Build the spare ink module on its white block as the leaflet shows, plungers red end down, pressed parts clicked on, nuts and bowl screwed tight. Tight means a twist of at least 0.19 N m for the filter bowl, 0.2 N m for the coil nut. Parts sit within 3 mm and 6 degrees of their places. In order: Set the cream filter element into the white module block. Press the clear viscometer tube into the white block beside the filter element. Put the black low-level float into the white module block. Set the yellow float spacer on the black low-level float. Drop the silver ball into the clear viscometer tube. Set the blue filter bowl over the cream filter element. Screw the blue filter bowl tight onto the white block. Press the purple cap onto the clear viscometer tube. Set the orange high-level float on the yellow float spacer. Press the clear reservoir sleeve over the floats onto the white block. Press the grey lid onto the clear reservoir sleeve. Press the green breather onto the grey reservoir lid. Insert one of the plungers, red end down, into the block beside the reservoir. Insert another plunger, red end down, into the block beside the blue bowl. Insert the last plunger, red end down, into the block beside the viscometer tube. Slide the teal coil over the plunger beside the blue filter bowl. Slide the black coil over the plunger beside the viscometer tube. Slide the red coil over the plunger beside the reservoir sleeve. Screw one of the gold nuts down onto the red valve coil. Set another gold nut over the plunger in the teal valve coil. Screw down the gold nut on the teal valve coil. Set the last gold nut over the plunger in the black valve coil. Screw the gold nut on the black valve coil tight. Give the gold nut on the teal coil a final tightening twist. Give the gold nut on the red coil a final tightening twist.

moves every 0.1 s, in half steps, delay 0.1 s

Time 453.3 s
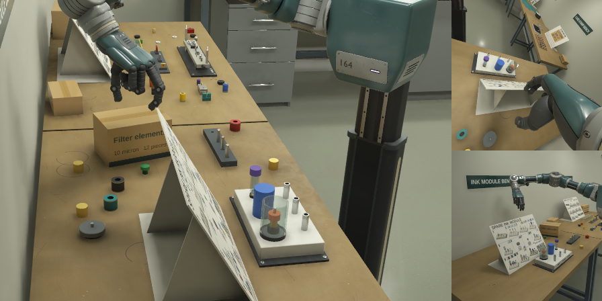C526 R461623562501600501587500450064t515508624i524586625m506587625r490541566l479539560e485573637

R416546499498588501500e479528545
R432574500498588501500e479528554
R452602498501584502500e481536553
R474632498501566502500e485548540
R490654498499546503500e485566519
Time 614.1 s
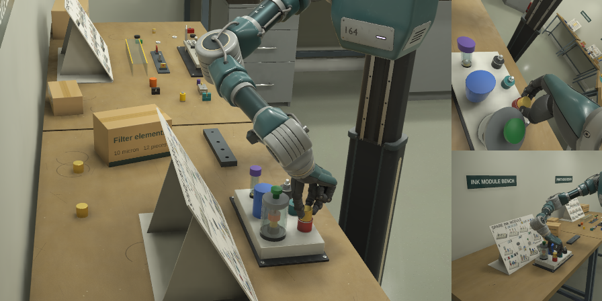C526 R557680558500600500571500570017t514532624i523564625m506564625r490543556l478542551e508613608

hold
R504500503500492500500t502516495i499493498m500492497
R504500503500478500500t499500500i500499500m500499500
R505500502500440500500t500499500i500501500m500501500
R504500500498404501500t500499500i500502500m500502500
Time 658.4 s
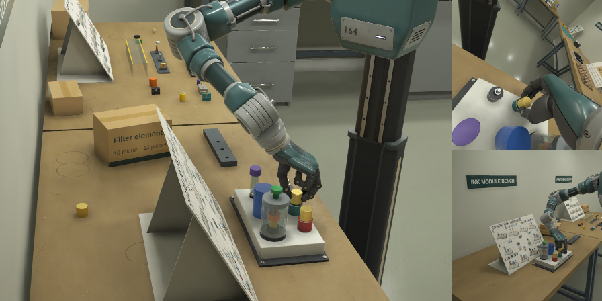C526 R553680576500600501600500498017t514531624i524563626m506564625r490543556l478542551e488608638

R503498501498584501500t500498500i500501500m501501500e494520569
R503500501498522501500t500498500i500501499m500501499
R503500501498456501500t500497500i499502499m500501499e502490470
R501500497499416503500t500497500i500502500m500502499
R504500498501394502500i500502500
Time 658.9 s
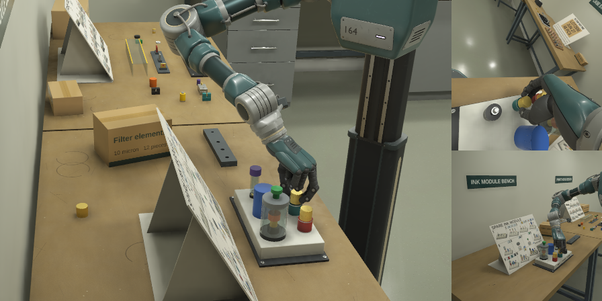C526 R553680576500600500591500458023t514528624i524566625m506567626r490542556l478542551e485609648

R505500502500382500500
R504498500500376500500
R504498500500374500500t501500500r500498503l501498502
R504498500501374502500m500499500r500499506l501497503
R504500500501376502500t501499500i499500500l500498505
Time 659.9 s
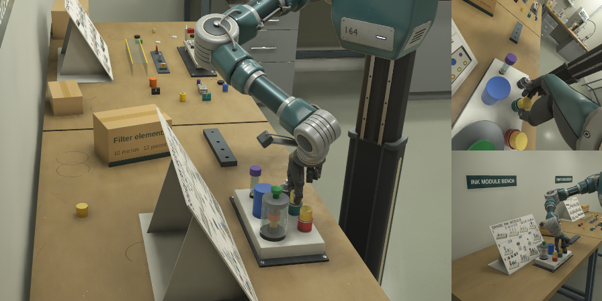C526 R553680576501600499488501599027t515525624i523568625m506568625r490540563l478539557e507603604

R504500500499376503500t500503500i500496500m500497500r500500502l500500502
R504500500499376503500t500504500i500495500m500496500e523452467
R503500501501392502500i500495500m500495500l500500501
R503498501501436502500t500503500i500499500m500495500
Rt500501500i500498500m500499500
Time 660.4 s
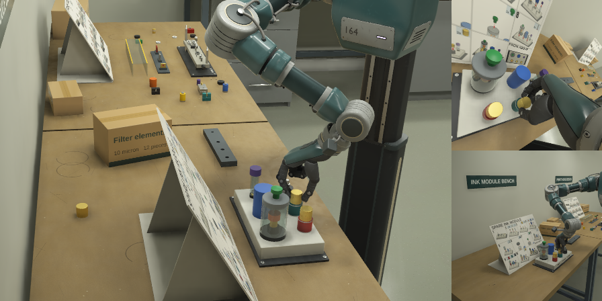C526 R554680576500600500407500537021t515528624i524564626m506565625r490540566l478539559e514593595

R503500501500498500500t501508498i499495498m500497498r500500499l501500499
Rt501514496i499492497m500495497r500500497l501500497
R503500501500514500500i499493498
R502500499500558500500i499493498m500494498r500500497l501500497
R502500499500600500500r500500497l501501497
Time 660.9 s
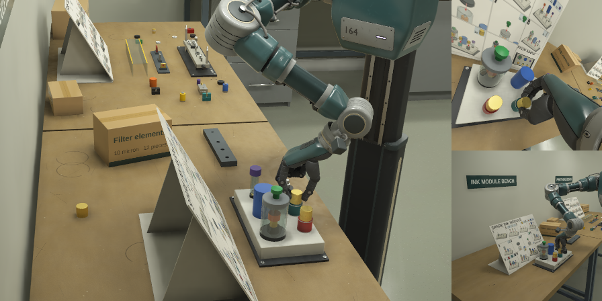C526 R554680576500600500405500531019t515530624i524563625m506563625r490540563l479539557e514592595

R500500500500622500500t502513497i499493498
R501500502500624500500t503515496i499492498m499492497r500500497l500500498
R501500502500624500500t503517495i499491498m499491497l500500498
R501500502499622498500t504518494i498491497r500501497l500500498
R501500502499622498500i498490497l500501498
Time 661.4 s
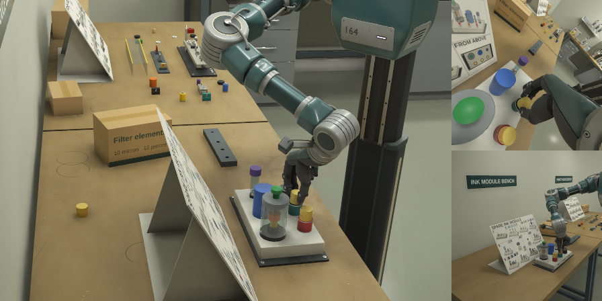C526 R553680576500600500475500597018t514530624i524563625m506563625r490540559l479539554e509602602

R501500502500624500500r500501498
R501500502500624500500r500501498l500501499
R501500502498622501500
R501500502498622501500
R501500502498624501500m500491496r499501499l500501499e447502605
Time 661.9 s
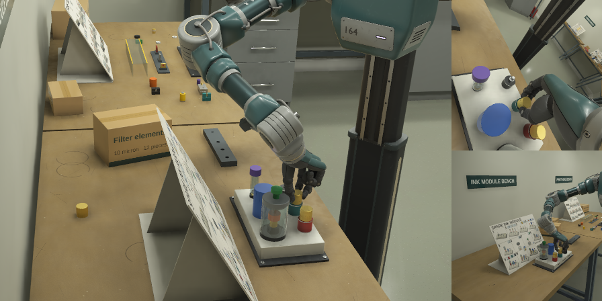C526 R553680576500600501574500567017t514530624i524563625m506563625r490542556l479541551e496608621

R499500503497624499500
R499500503497620499500t502512497i499493498m500494498r500501500
R501500502498610501500t501502500i500498500m500498500r501500500l500499501
R504500503498598501500t500499500i499500500m499500500e491520582
R504500503498550501500t500498500i499501500m500501500r500499500
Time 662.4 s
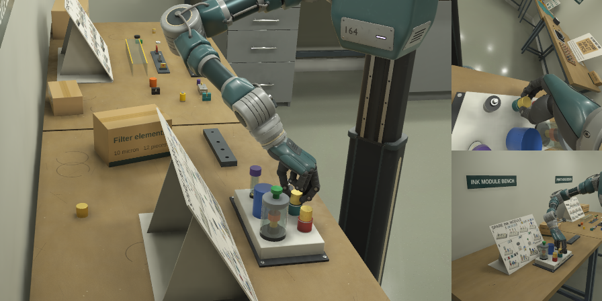C526 R553680576500600501591500459019t514530624i525564626m506565626r491543556l478541551e485609649

R503500501498480501500t500498499i499501499m500501499e500496491
R501500497499428503500t500497500i500502499m500501499
R504500498498400501500t500498500m500501499
R505500502500386500500
R505498502500378500500
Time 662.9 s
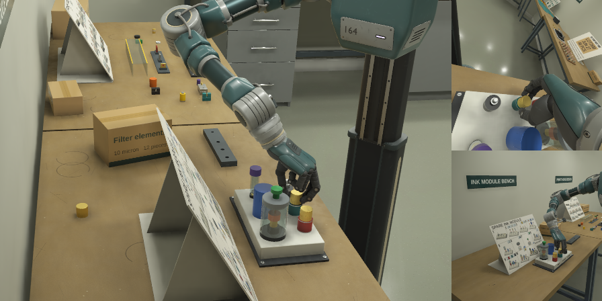C526 R553681576500600500600500495025t514527624i524568625m505567625r490542556l478541551e488609637

R504498500500374500500
R504498500501374502500
R504498500501376502500t501499500i500501500m501500500r500498503l501499502
R504500500501376502500r500499506l501499505
R504500500501374502500t501499501r500499505
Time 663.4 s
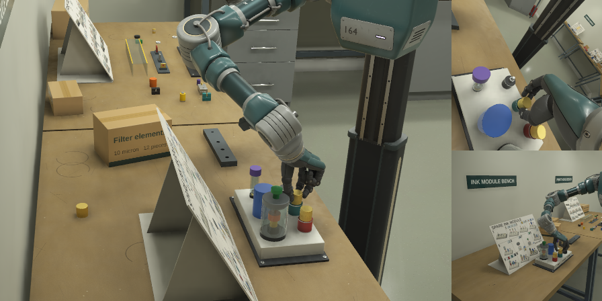C526 R553680576501600500550500586026t514527624i524568625m506568625r490541558l478540552e501606612

R504500500499374503500
R504500500499376503500r500500502l500500502
R503500501499376503500r500500502
R503500501499376503500t500502500i500499500m500499500r500500504l500499503e532460458
R504500500501376502500t500505500i500494500m500496500
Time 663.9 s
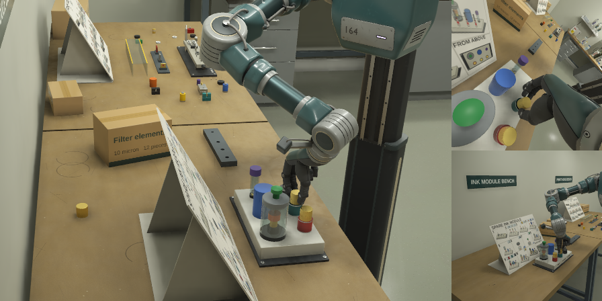C526 R553680576500600500455500589027t515526624i524568625m506568625r490540563l478539557e510601600

R504498500501380502500t500505500i500491500
R504498503501416502500t500505500i500496500m500496500
R504500503500464500500t500502499i499500500m500499500
R503500501t500511496i499497498m500496498r500500499l501501499
Rt501518494i498492497m500493497r500500497l501501497
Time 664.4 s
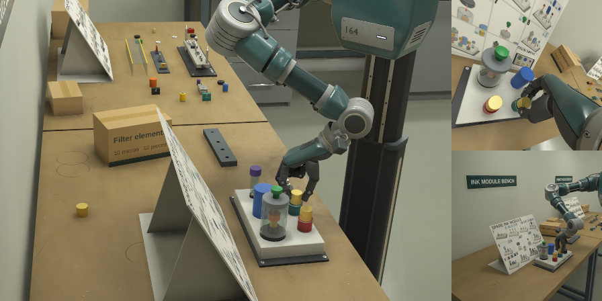C526 R554680576500600500404500527020t516529625i524565626m506565625r490540566l478539559e514592595

R503500501500504500500t501522493i498489497m500491496
R501500502500540500500t503530488i498485495m499486494r500500497l501500497
R501500502500584500500t503531487i498484495r500500497l500500498
R501500502500596500500t503532486i498483494m499485493l500500498
R501498502500582500500r500500497l500500498
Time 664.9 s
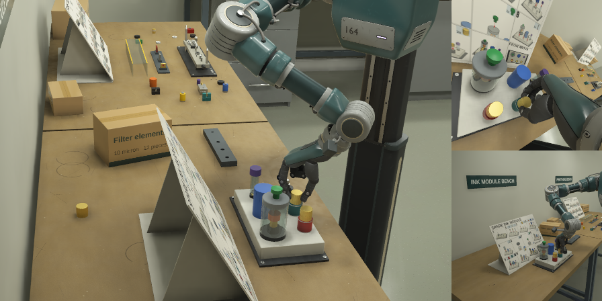C526 R554680576500600500415500553017t515532624i524563625m505563625r491540562l479539556e513596596

R501498502500570500500i497484494l500501498
R501500502500568500500r499500497l500501498
R502500504500566500500
R502498504499566498500t505532486r500501498l500501498
R502500504499566498500
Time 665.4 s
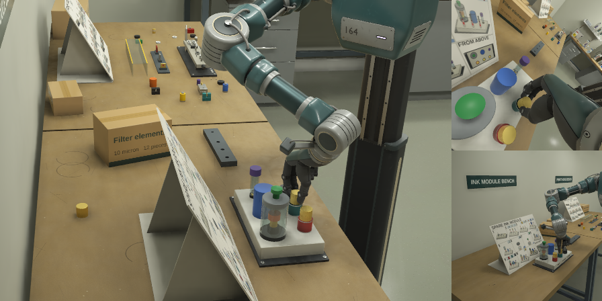C526 R553680575500600500472500596016t514531624i524562625m505563624r490540558l478541552e508603603

R502500504500566500500
R502498504500566500500r499501499l500501499
R502498504500566500500
R502500504499566498500
R502500504500566500500t506532486m501486494r500502499
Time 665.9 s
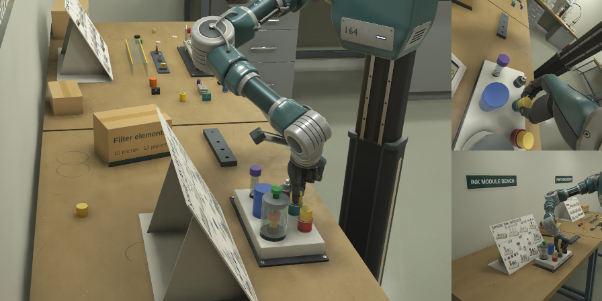C526 R553680576500600500525500597016t513531624i524562625m505563624r490542556l478542551e503606609

R501498502498566501500
R503500501498564501500
R501500502497564499500
R501500502499566498500
R501500502500566500500
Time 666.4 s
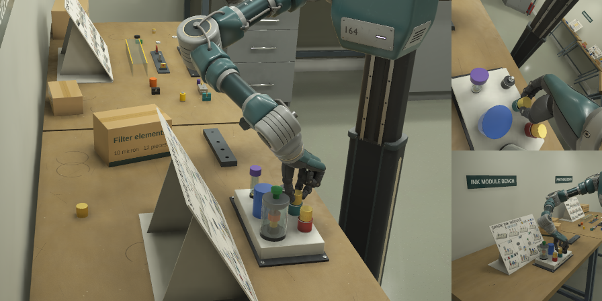C526 R553680576500600500574500567016t513532624i525562625m507564625r490543555l478542551e496609621

R501500502498566501500
R503500501498566501500e471494556
R503500501498566501500
R503500501498566501500t508532486i496484494m499484493
R501500502498566501500
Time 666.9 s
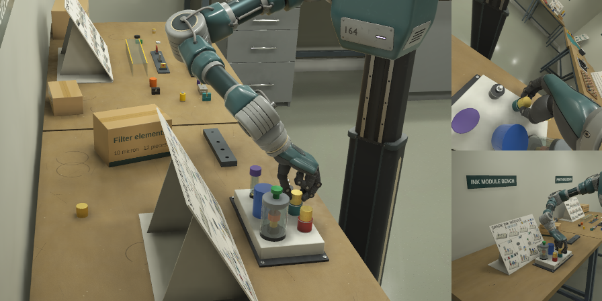C526 R553681576500600501599500514016t513532624i525562625m507564625r490543555l478542551e489609635

R501500502498566501500
R501500502498566501500
R501500502498566501500
R503500501498564501500
R503498501498546501500
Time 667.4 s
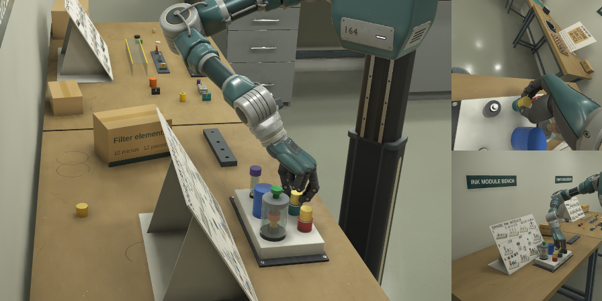C526 R553681576501600501590500456017t515532624i523563625m506564625r490543555l478542551e485609648

hold
hold
hold
R503500501499492503500t503520493i498489496m500490496
R503500501499480503500t500503499i500498499m500498499
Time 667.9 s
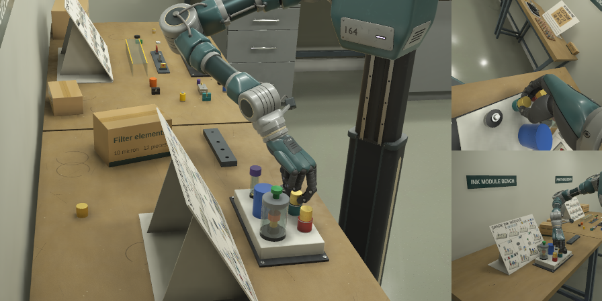C526 R553680576501600500579500439017t515532624i523563625m506564625r490543555l478542551e485610651

R500500500501454502500t500499500i500501500m500501500
R500500500500428500500t499499500i500501500m500502500
R503500501500412500500t499498500i499501500m500502500
R504500500501396502500t499497500i499501500m500502500
R504498500501384502500t500496500i500502500m500503500
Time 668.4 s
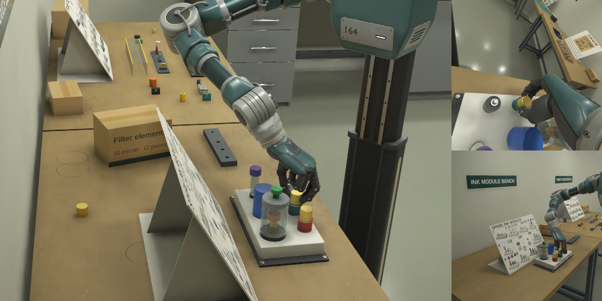C526 R553681576500600500598500480022t515530624i524567626m506567625r490543555l478542551e486608643

R504498498502378499500t500497500
R504498498502378499500t500497500i500501500r500499501l500499501
R504500500500378500500t500499500i500499500m500498500r500499502l501497503
R504500500499378503500m500498500r500499505l500499504
R504500500499378503500r500497505l501498504
